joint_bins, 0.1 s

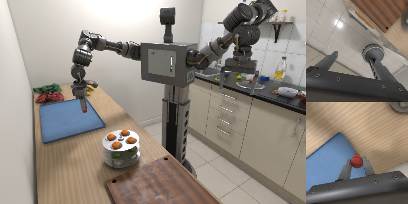R joints 110 20 -122 79 -69 23 -167, 608 -229 193, -1 -1 -100, 71 71 -1, 32. L joints -8 133 8 106 -73 40 119, 388 528 390, 0 0 -100, 0 -100 0, 110. Torso joints 807. Base. Camera 1187 655 643, -76 -52 -39, -57 82 0

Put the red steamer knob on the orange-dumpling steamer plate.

128 121 127 119 129 133 121 2 128 128 128 129 128 128 128 255 128 128 128 128
